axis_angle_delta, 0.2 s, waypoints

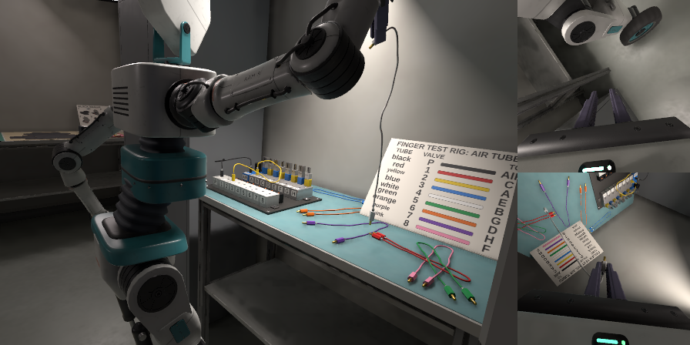R 416 -399 1382, 70 38 -60, 21 71 68, 12. L 64 372 513, 49 -19 -85, -77 36 -52, 30. Base. Camera -250 -860 1207, 58 78 -21, 81 -59 5

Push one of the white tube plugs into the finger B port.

right position: 0.0 0.0 0.0; rotation: -0.42 -0.89 0.17 0.2; gripper: 0.0
base: 0.0 0.0 0.0
